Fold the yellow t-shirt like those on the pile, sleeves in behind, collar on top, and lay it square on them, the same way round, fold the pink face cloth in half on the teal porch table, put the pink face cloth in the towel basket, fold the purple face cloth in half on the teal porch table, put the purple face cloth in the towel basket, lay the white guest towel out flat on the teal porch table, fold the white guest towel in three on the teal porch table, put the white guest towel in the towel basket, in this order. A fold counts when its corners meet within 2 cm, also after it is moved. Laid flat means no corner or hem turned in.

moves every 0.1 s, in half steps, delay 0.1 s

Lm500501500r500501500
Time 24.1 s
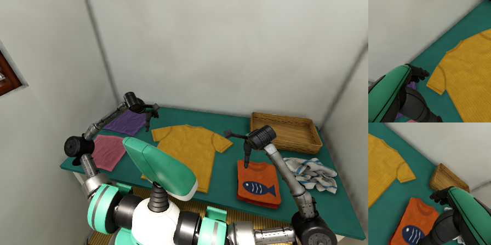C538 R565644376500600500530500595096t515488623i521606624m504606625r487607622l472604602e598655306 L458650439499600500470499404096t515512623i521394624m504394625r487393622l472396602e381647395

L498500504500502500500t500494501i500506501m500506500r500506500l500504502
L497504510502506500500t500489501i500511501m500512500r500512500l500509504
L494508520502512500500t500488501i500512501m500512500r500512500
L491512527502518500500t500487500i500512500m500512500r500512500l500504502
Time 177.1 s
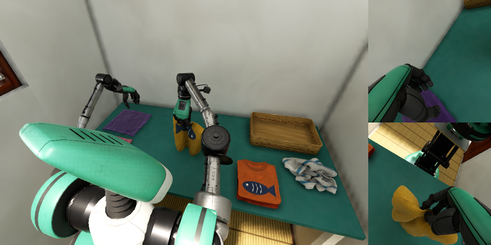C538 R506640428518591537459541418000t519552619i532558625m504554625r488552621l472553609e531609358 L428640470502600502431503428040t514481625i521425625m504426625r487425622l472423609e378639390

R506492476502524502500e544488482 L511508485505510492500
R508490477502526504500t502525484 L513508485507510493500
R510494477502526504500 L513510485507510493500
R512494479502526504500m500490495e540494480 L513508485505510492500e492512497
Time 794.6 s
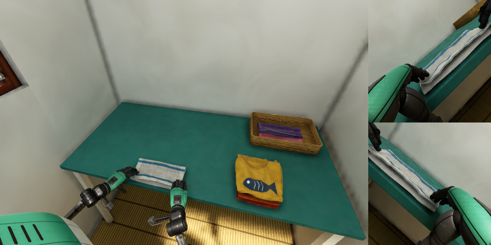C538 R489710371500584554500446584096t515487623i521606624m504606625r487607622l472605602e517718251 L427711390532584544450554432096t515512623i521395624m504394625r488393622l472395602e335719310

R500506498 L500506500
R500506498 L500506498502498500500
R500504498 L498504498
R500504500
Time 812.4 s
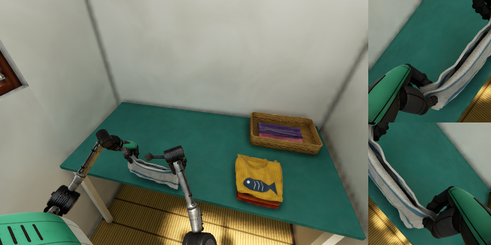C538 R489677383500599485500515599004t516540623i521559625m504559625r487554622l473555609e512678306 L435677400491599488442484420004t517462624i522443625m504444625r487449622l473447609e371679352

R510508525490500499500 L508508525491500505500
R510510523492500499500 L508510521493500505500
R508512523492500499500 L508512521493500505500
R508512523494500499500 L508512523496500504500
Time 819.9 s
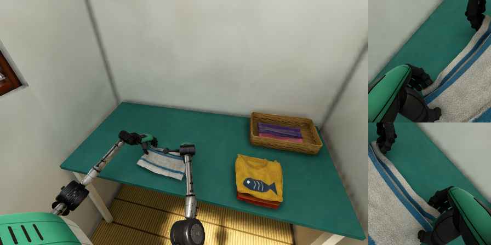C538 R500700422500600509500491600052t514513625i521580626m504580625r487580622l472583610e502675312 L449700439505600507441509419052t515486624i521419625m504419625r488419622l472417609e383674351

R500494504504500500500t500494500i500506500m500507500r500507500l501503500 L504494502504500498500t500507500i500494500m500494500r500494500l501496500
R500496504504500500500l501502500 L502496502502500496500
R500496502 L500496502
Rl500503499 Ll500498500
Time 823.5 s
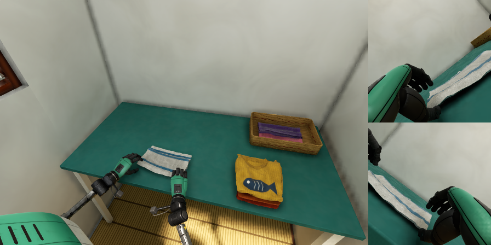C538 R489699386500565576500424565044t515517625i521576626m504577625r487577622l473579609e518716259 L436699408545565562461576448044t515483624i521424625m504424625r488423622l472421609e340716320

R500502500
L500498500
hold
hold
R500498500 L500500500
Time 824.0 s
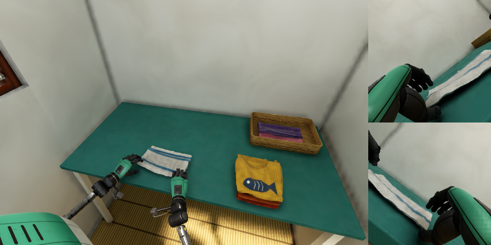C538 R489700386500564577500423564044t515517625i521576626m504576625r487577622l473579609e518716258 L436700408545564562462577449044t515483624i521424625m504424625r488423622l472421609e340717319

R500494500 L502500502
R500492502 L502502502
R500492504 L502502504
R501492506 L503504506
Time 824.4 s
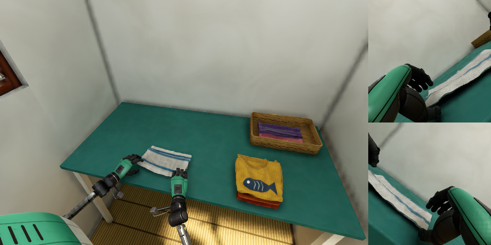C538 R489699387500564577500423564044t515517625i521576626m504576625r487577622l473579609e518716259 L437701409545564562462577449044t515483624i521424625m504424625r488423622l472421609e341717319

R501490508 L503504506498500500500
R501492510 L503502508
R503494510 L503502508
R503496510 L505502509
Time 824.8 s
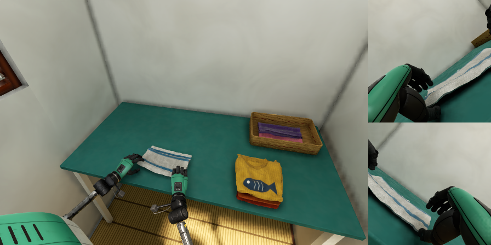C538 R490697389500564577500423564044t515517625i521576626m504576625r487577622l473579609e518715262 L437701411545565562462576448044t515483624i521424625m504424625r488423622l472421609e342716320

R503498512 L505500509
R503498512 L503498506
R503498512 L501498506
R501498512 L503500506
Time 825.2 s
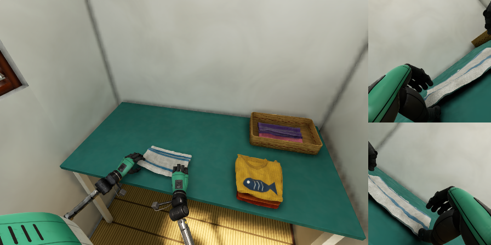C538 R491697392500564577500423564044t515517625i521576626m504576625r487577622l473579609e518714264 L438702413545565562462576448044t515483624i521424625m504424625r488423622l472421609e343716322

R503500512 L503500508
R503500512 L503500510
R503498510 L503498510
R503500510 L503498510
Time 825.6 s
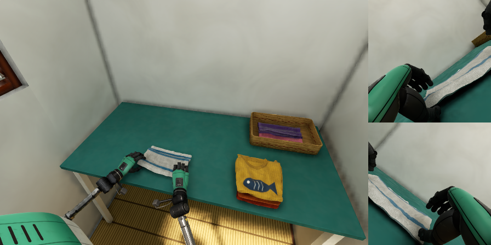C538 R491697395500564577500423564044t515517625i521576626m504576625r487577622l473579609e518714266 L439702415545565562462576448044t515483624i521424625m504424625r488423622l472421609e344716323

R503502510 L503498510
R501504510 L503498510
R501504506 L503498508
R502502504 L503500506
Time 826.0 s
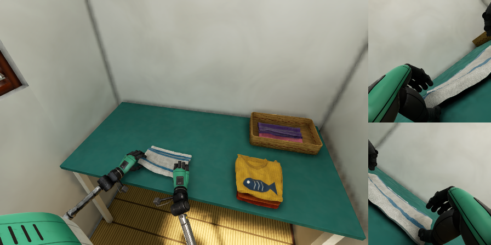C538 R491698397500564577500423564044t515517625i521576626m504576625r487577622l473579609e517714268 L440702417545565562462576448044t515483624i521424625m504424625r488423622l472421609e345715324

R502502502 L502500504
Re504496500
R500500500
hold
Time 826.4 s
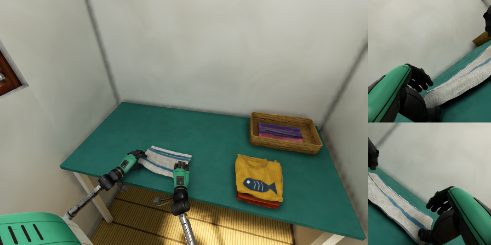C538 R492698397500564577500423564044t515517625i521576626m504576625r487577622l473579609e518713268 L440702418545565562462576448044t515483624i521424625m504424625r488423622l472421609e345715325

hold
L498498496
L499498494
R500498500 L497496490
L495492488
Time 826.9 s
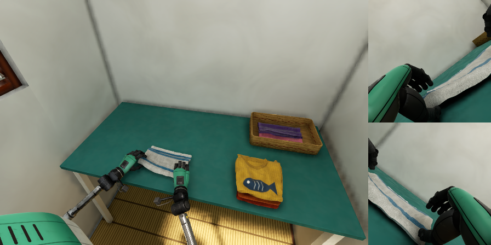C538 R492698397500564577500423564044t515517625i521576626m504576625r487577622l473579609e518713268 L440701416545565562462576448044t515483624i521424625m504424625r488423622l472421609e345715324

R500496502500500498500 L495486489
R502494504 L499478494
R501492506 L500476498
R501492506 L500476500
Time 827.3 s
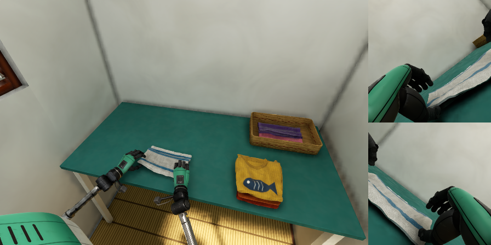C538 R492697398500564577500423564044t515517625i521576626m504576625r487577622l473579609e518713269 L439698415545565562462576448044t515483624i521424625m504424625r488423622l472421609e344714325

R501492506 L502476502
R503492506 L504478504
R503494508 L505482511
R503496508 L507488517
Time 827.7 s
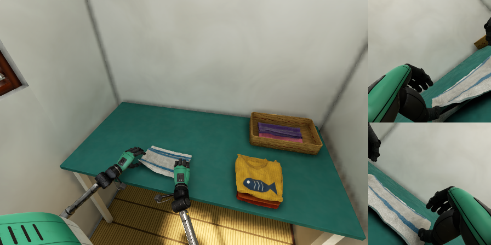C538 R493696400500564577500423564044t515517625i521576626m504577625r487577622l473579609e518712271 L440693416545565562462576448044t515483624i521424625m504424625r488423622l472421609e345712327

R503496508 L508490519
R501496508 L508494519
R501498508 L506496521
R503500508 L506500521
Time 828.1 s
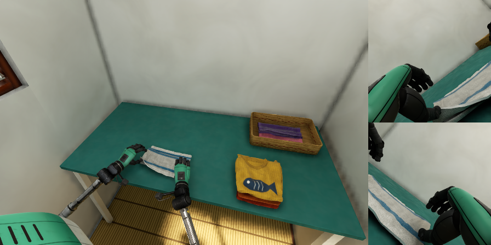C538 R493696402500564577499423564044t515517625i521576626m504576625r487577622l473579609e518711272 L441692421545565562462576448044t515483624i521424625m504424625r488423622l472421609e347710330

R505500509 L506504521
R503502508 L506508519
R501504506 L505514512
R502508504 L501518506
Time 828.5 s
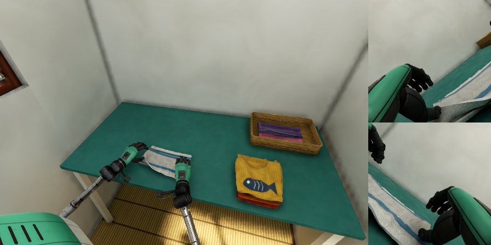C538 R494696403500564577500423564044t515517625i521576626m504576625r487577622l473579609e518711274 L443694425545565562462576448044t515483624i521424625m504424625r488423622l472421609e349710332

R500508502 L500520500
R500506500 L500516500
R500504498 L500512500
R500504498 L500508500
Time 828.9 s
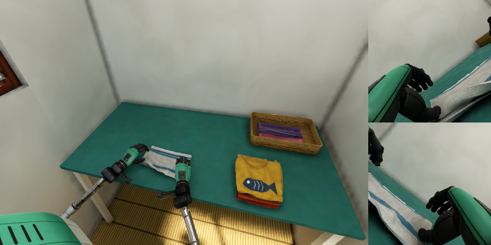C538 R494698404500564577500423564044t515517625i521576626m504576625r487577622l473579609e517711273 L443698425545565562462576448044t515483624i521424625m504424625r488423622l472421609e350711331

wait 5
R500498500 Lt500501501
hold
hold
hold
L500502500t499502500
R500502500 L500504500
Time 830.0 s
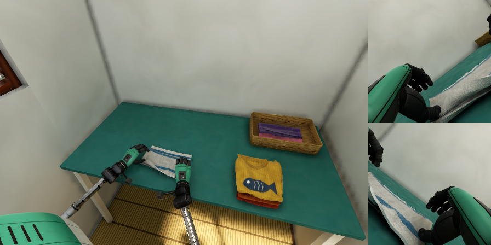C538 R494698404500564577500423564044t515517625i521576626m504576625r487577622l473579609e517711273 L443698425545565562462576448043t515482625i521424625m504424625r488423622l472421609e350711330

R500506500502502502500 L500506500500500498500
R500506500
R500504500 Lt500503500
R500504500
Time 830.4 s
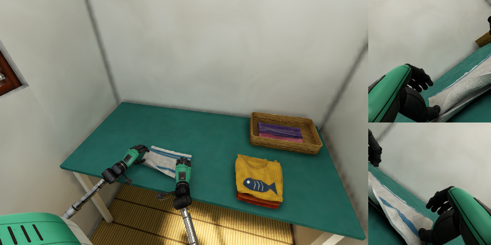C538 R494699404501564577501423564044t515518625i521576626m504576625r487577622l473579609e516713273 L443699425546564562462577448042t515481625i521424625m504424625r488423622l472421609e350712330

Lt500504500
R500504500
hold
R498502498 L500500496t500504500
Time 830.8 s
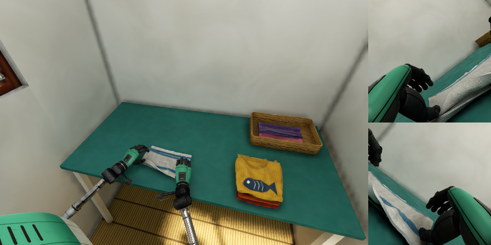C538 R494700403500564577501423564043t515519625i521576626m504576625r487577622l473579609e516713273 L443699425546564562462577448043t515481624i521424625m504424625r488423622l472421609e350712330

R497502494t500498500 L497500492t500505500
R495502489t500497500 L495502488
R493500485t500496500 L493502485t501505500
R493500485t500495500 L493500483
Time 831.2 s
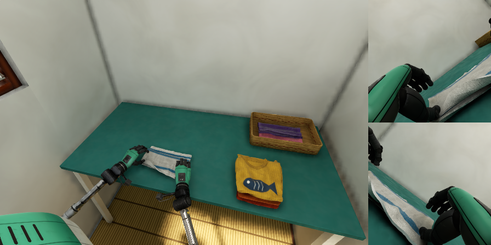C538 R493700402500564577501423564042t515520624i521576626m504576625r487577622l473579609e516714271 L442699423546564562462577448043t515482624i521424625m504424625r488423622l472421609e349713328

R495502486t500495500 L494500481t501506500
R495502484t500495500 L494502479
R494500481t500494500 L494502479
R492500481 L494500477t500505501
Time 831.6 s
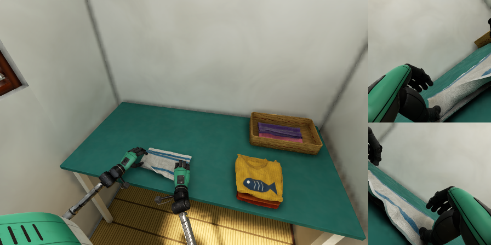C538 R492700398500564577501423564043t515519624i521576626m504576625r487577622l473579609e516715268 L441699418546564562463577448044t515482624i521424625m504424625r488423622l472421609e347715326

R494502481 L492502477
R494504479t501494501 L492502477
R492502479 L492502477
R492502479 L492502477
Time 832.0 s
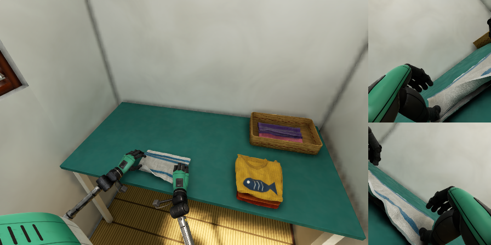C538 R490700394501564577501423564043t515519624i521576626m504576625r487577622l473579609e516716265 L439699413546564562463577448043t515482624i521424625m504424625r488423622l472421609e344716322

R492502479 L492502477t500506500
R492502479 L492500475
R492502479 L490500475
R492502479t501493501 L490502475
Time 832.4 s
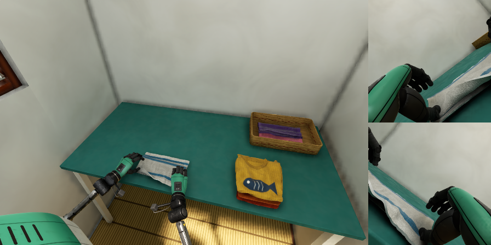C538 R489700389501563577501423563043t515518624i521576626m504577625r487577622l473579609e515717261 L437699408546564562463577448044t515483624i521424625m504424625r488423622l472421609e342718319

R492502479 L492502477t500506501
R492502479t500492500 L492502477
R494504479 L492502477
R494502481 L492502477
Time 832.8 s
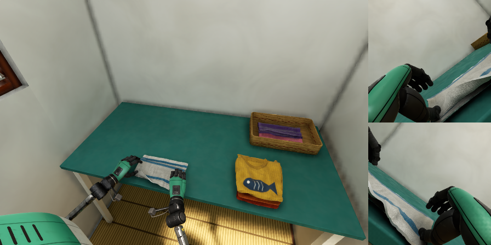C538 R487700385501563577501423563043t515518624i521576626m504576625r487577622l473579609e515718257 L436699404546564562463577448044t515482625i521424625m504424625r488423622l472421609e340719315

R493502483 L494502479
R493502483 L494502481
R493504483 L494502481
R493502485 L493502483
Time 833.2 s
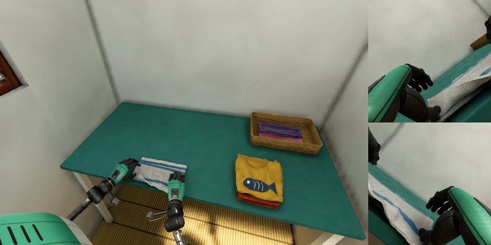C538 R486700381501564577501423564044t515518624i521576626m504576625r487577622l473579609e515719254 L434699399546564562463577448043t515482625i521424625m504424625r488423622l472421609e338719312

R495502488 L495500486t500507500
R495502488 L495502486
R497502490 L497502488
R499502494t501493501 L499502494
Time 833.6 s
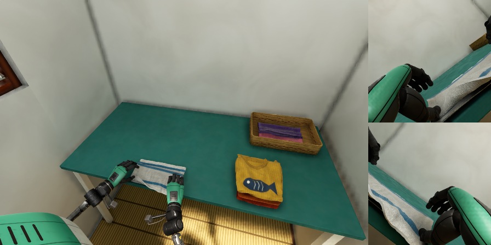C538 R485700378501564577501423564044t515517624i521576626m504576625r487577622l473579609e515719252 L433699396546564562463577448044t515483625i521424625m504424625r488423622l472421609e336720310

hold
L500502500t500506500
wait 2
R500500500498498500500
R500498500 L500500500
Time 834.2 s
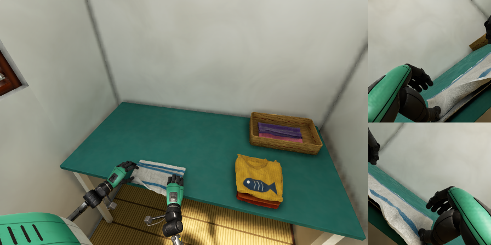C538 R485700378500564577501423564045t515517625i521576626m504576625r487577622l473579609e515719252 L433699395546564562463577448044t515483624i521424625m504424625r488423622l472421609e336720310

R498492500 L500496500
R498490498t500495500 L500494498500498502500
R497490492 L498494496
R495492486498498500500t499498500 L499496494t500504500
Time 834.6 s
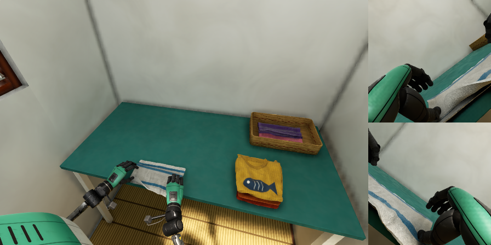C538 R485698377500564577500423564048t516513625i521576626m504576625r487577622l473579609e516718252 L433698395545565562462576448046t515485624i521424625m504424625r488423622l472421609e337720310

R494496481t499500500 L499498494t501503500
R494500481t500503500 L499498494t501501500
R494502481t500505500 L497500494
R494502481 L497500494t501500500
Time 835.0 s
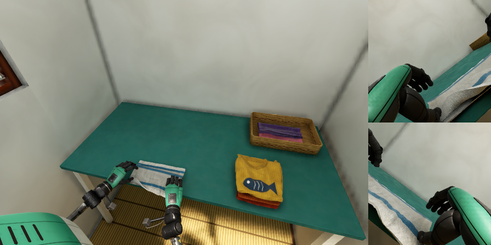C538 R483698374499565576500424565048t515513625i521576626m504576625r487577622l473579609e517718249 L432697394544564562462576448047t515486624i521424625m504424625r488423622l472421609e336720310

R494502479 L499498494
R494502479 L499498494t500500501
R494504481 L497500492502500500500t499500500
R493506483502500500500 L497500492
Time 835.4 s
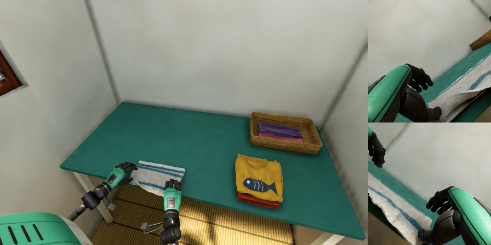C538 R482698369499565576500424565045t515516625i521576626m504576625r487577622l473579609e516718245 L432697393544564562462577448045t516484625i521424625m504424625r488423622l472421609e335720308

R493510483 L497500492502500498500t499500500
R493510483502500500500 L497502492
R493514485504500500500 L499502494502500498500
R495516488 L499502494t501500500
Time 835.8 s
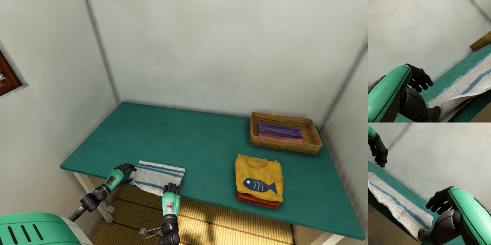C538 R481700366499564577500423564045t515517625i521576626m504577625r487577622l473579609e514720240 L431697391545563563463578449044t515483625i521424625m504424625r488423622l472421609e335721306

R497518492502500498500 L497504492502500498500
R498520496504500498500 L497504492504500498500
R500520500504502500500 L499504494504500498500t500501500
R500520502504502500500 L498504496502502498500
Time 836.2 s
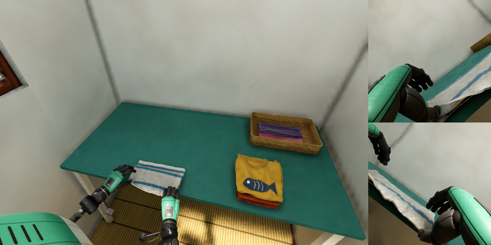C538 R480704364500562579499421562045t515517625i521576626m504576625r487577622l473579609e510722236 L431698389546561565464579451043t515482624i521424625m504424625r488423622l472421609e335722303

R500516504504500500500 L498504496502500498500t500502500
R502514504 L498504496502500498500
R504510504502500500500 L498502498502500498500
R502506504 L498502500t500503500
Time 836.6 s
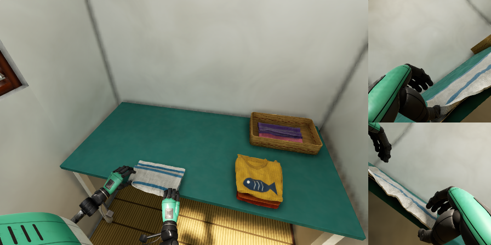C538 R481708365500560580500420560045t515517625i521576626m504577625r487577622l473579609e507723235 L431699389547559566465581452043t515481624i521424625m504424625r488423622l472421609e335723301

L500502500
hold
Lt500504500
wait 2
R500500502
R502500504 L500498500
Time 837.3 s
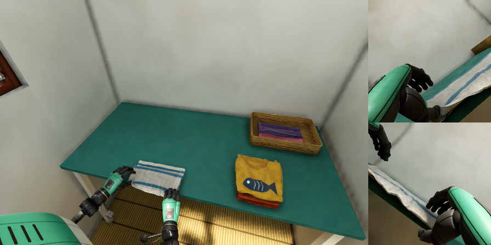C538 R481708366500559580500420559045t515517625i521576626m504576625r487577622l473579609e507723235 L431699389547559566465581453043t515482624i521424625m504424625r488423622l472421609e335723301

R503500506 L500496500t500504501
R503498508 L500494500
R503498510 L500492500t499504501
R505498512502500500500 L500492500500500498500
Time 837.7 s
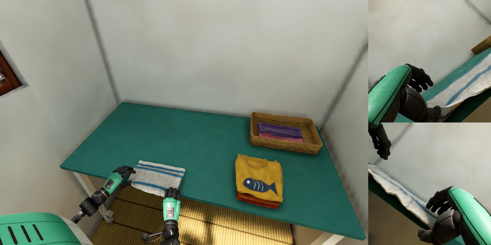C538 R481708367500559580500420559045t515517625i521576626m504577625r487577622l473579609e507723237 L431698389547559566465581453045t515484625i521424625m504424625r488423622l472421609e335723302

R505498514 L498492498
R505496512 L498490498t500501500
R503492508 L498490496
R501488506 L499490494500502500500t500499500
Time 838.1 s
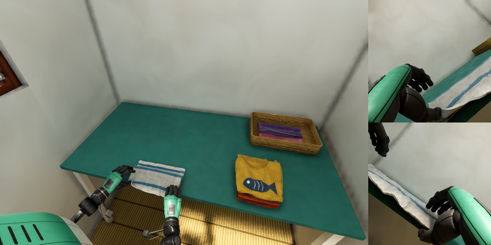C538 R482708370500559581500419559045t515517625i521576626m504576625r487577622l473579609e508723240 L430696388547559566466581452047t515486625i521424625m504424625r488423622l472421609e335722302

R502486504 L497492492t500498499
R500486502 L497494492t500497499
R500486502 L497500492
R500486500e511494507 L497500492t500499500
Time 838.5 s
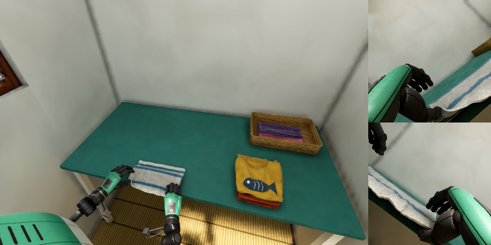C538 R482705371500559581500419559045t515517625i521576626m504576625r487577622l473579609e509723241 L430695387548559565465581453044t515483624i521424625m504424625r488423622l472421609e333722301

R500484500e513492507 L499502492
R500484500 L499504492
R500486502 L499504494
R502486502 L497506494
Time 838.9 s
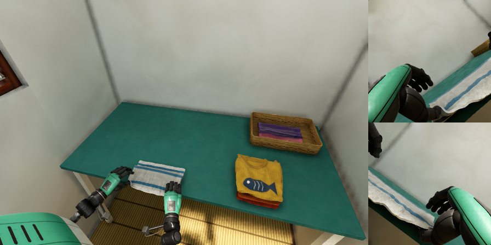C538 R482702371500559581500419559045t515517625i521576626m504576625r487577622l473579609e511722243 L430696385548559565465581453044t515483624i521424625m504424625r488423622l472421609e333722300

R502488502 L498506496
R502490502 L500506498
R500492504 L500506498
R500494502
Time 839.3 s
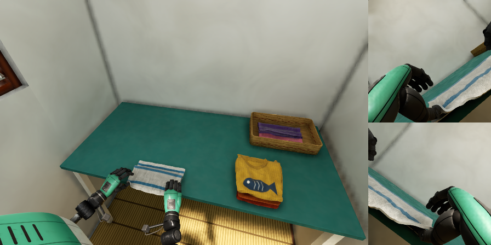C538 R483699372500559581500419559045t515517625i521576626m504576625r487577622l473579609e512721245 L429697384548559565465581453044t515483624i521424625m504424625r488423622l472421609e333723298

hold
R502498500
hold
L500500500
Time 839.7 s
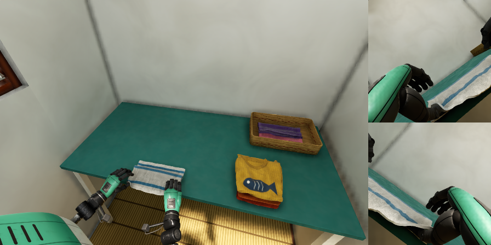C538 R483699372500559581500419559045t515517625i521576626m504576625r487577622l473579609e513721245 L429697384548559565465581453044t515483624i521424625m504424625r488423622l472421609e333723298

hold
L498500498
L498502496
L498504496
L498506496
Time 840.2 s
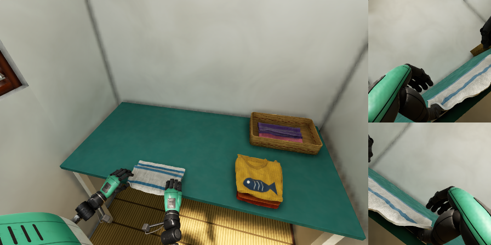C538 R483699372500559581500419559045t515517625i521576626m504576625r487577622l473579609e513721245 L429698384548559565465581453044t515483624i521424625m504424625r488423622l472421609e332723297

L498508496
L498512496
L498514498
L500512500
